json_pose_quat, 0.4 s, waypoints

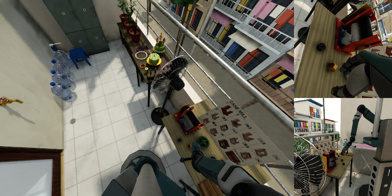R 172 425 87, 35 -8 -93, -26 95 -18, 43, tips 15 18 125, 21 76 125, 4 76 125. Base. Head 125 61. Camera -97 227 895, -28 40 -87, 82 57 0
{"arm": {"position": [0.172, 0.425, 0.087], "rotation": [0.171, -0.148, 0.972, -0.068], "gripper": 0.043, "thumb": [0.015, 0.018, 0.125], "index": [0.021, 0.076, 0.125], "middle": [0.004, 0.076, 0.125]}, "base": [0.000, 0.000, 0.000], "head": [2.182, 1.064]}

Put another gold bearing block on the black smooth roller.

{"arm": {"position": [0.156, 0.466, 0.063], "rotation": [0.193, -0.218, 0.954, -0.075]}, "head": [2.180, 1.064]}
